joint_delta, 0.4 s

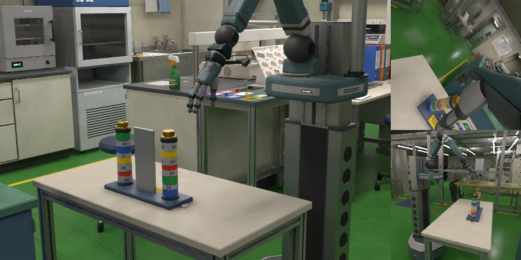R joints -2 21 118 2 -16, 591 23 310, 5 -17 -98, 97 26 0, 96, tips 15 -13 123, 21 106 124, 4 106 125. Torso joints 737. Base. Camera 1730 1159 593, -68 -70 -22, -72 70 -1

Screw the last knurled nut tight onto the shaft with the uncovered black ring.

done
